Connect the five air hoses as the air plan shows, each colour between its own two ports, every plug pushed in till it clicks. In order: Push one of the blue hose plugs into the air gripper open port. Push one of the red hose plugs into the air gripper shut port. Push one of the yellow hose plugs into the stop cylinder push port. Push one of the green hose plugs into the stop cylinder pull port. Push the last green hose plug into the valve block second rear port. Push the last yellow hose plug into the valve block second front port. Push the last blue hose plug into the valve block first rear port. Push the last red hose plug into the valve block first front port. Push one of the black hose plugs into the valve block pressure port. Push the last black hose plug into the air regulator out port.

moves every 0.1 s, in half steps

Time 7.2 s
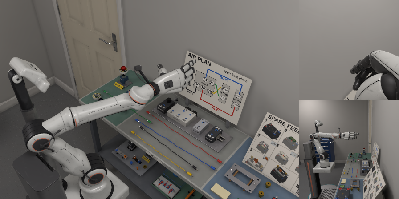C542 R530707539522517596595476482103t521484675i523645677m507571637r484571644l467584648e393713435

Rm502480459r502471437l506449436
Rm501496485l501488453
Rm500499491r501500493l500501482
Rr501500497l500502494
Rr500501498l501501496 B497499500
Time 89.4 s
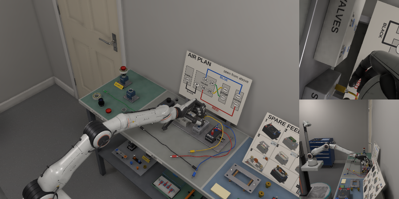C542 R579810551590537478524500597015t525540655i525592656m509562606r486557593l469556581e439751470

Rr500500501l501500502
Rl501500502
R495498498l501500502
R481490501
R465478505
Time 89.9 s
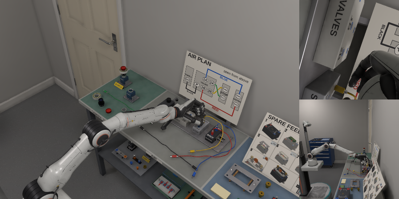C542 R577809552590537478524500597014t525541655i525592657m509562606r486557594l470556584e438749470

R454464510
R448456510
R433456520501500508500
R421462529503502518500
R415476536504502522500
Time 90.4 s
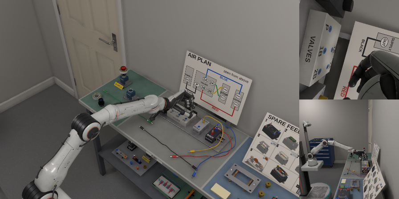C542 R560799558587544479524499597014t525541655i525592657m509562606r486557594l470556584e428738469

R416492538506502526500
R417502540507502527500
R411502546508502531500
R405502548507502534500
R405502548507500534500
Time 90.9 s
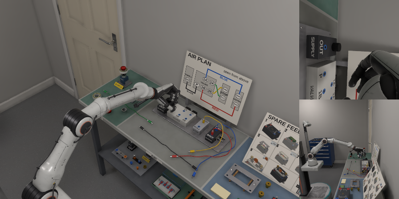C542 R535801571572567482525499597014t525541655i525592657m509562606r486557594l470556584e420733471

R407504548508500531500
R410502549509502533500
R406504550509502533500
R409504547509500533500
R411504546509500533500
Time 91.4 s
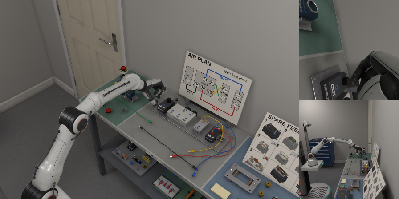C542 R507803586548587488526499597014t525541655i525592657m509562606r486557594l470556584e415733475

R411504548509500533500
R410506549509500533500
R411506546509500533500
R409506547509502533500
R411506546509502533500
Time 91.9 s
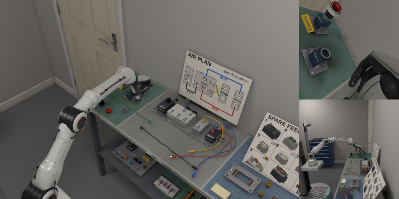C542 R484806599524597494527499596014t525541655i525592657m509562606r486557594l470556584e413736479

R410508549509500533500
R411506548509500533500
R409508547509500533500
R411508546509500533500
R413508545509502533500
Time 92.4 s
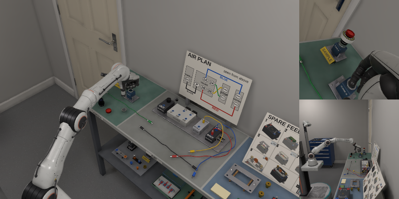C542 R458808613495600502528500596014t525541655i525592657m509562606r486557594l470556584e411742486

R411508548511502532500
R411508548511500532500
R411510546509500533500
R413512545509502533500
R411518546510502530500
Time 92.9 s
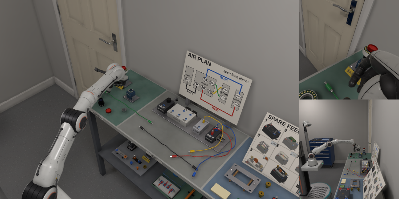C542 R432811627467594509528501596014t525541655i525592657m509562606r486557594l470556584e409751492

R427532540510502526500
R446552528506502521500
R473556513505500513500
R489550504
R499530498
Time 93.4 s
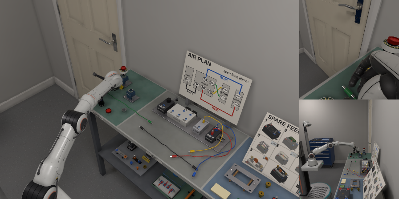C542 R422824633455589513528500596014t525541655i525592657m509562606r486557594l470556584e408757496

hold
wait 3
R501498497
R503498497
hold
hold
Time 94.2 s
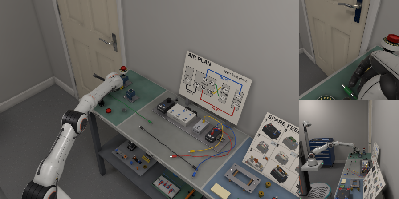C542 R422825633455588513528500596014t525541655i525592657m509562606r486557594l470556584e408757496

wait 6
R500498500500502500500
R501502504
R500506506500502500500
R500506506501502502500
R500502506
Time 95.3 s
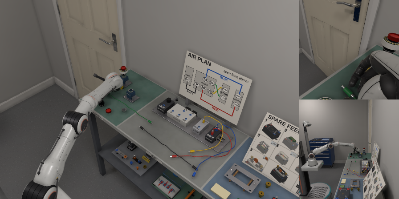C542 R422826635455588514530500595014t525541655i525592657m509562606r486557594l470556584e408760497

R501506504500502500500
R501506504
R501506502
R501508502
R501508502
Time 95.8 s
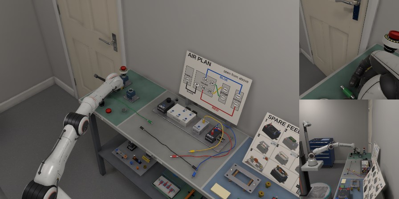C542 R423828637455588514531501595014t525541655i525592657m509562606r486557594l470556584e408764499

R501506502
R501506502
R501506502
R501506502
R501506502
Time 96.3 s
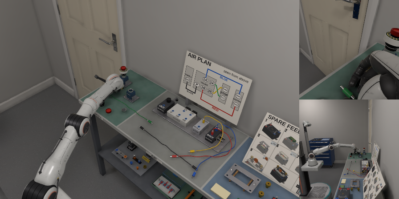C542 R423831638455588514531501595014t525541655i525591657m509562606r486557594l470556584e408767500

R501508502
R500496496
R500496494t499500500i499502501
hold
hold
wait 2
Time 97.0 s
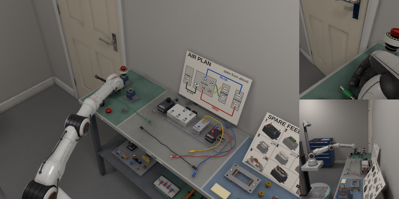C542 R423831638455588514531500595014t524541654i524592656m509562606r486557594l470556584e408768500

R499502496t500503500i500498500
Rt500505500i500495500
hold
Rt500503500i500496500
R500502496i501496500
Rt500502500i501496500
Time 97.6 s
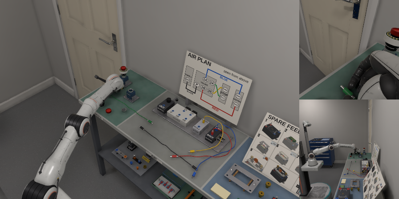C542 R423831638455588514531500595006t525547654i525586656m509562606r486557594l470556584e408767500

Rt499503501i500496501
Ri500496501
Rt499504500i500496500
Rt500500499i500499499m500500499
Rt500502498i500497498m500500497r500500497l500500498
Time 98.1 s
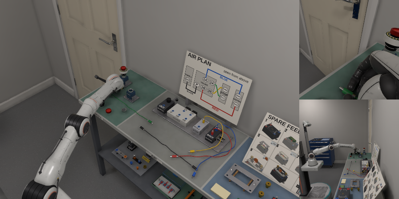C542 R423831638455588514531500595000t525550654i526581657m509561606r486557594l470556584e409767500

R499502498t501505497i501495497m500499495r500500496l501500496
Rm500500495r500500496l501501496
Rt501506498i501494498m500500495r500500496l501501496
Rm500500495r500500496l501501497
R499488496t501510497i502491496m500500496r500501496l500501497
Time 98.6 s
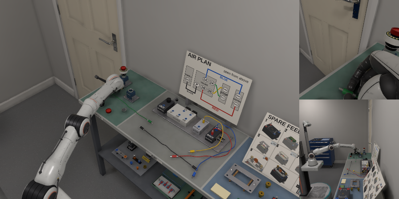C542 R423831638455588514531500595000t525551653i526579656m509561598r486557588l470557578e409768500

R500470496t501514494i502488493m500500496r500501496l500501497
R510446487500500496500t502512495i502489494m500500496r500501496l500501497
R525434471497500488500t502510496i502489495m500500496r500501496l500501497
R539426457494498481500t502512495i502488494m500501497r500501496l500501497
R550428448492498475500t503514494i503487493m500501497
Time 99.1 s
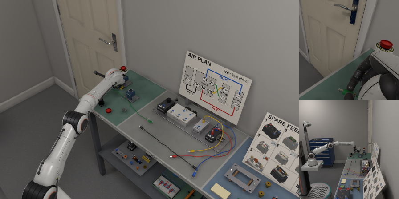C542 R428818633462592513531500595000t524552653i526578656m510562591r486559581l469559573e408757496

R556428441493498471500i503486492m500502498r499502498
R557430438491498471500t503515493i503485492
R555428439490498470500r499502499
R553432443489498466500t503516493
R551432443488498464500
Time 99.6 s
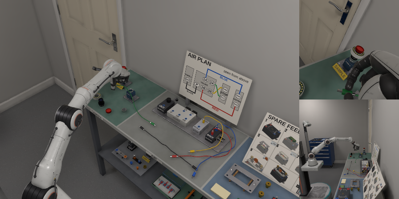C542 R446799616492600505529498596000t524552654i531578657m510564589r485561580l469559572e405736483

R545436446488498464500
R541438447489498461500
R535444452489498461500
R532448457487498462500
R531450458487498462500t504516492i498484490
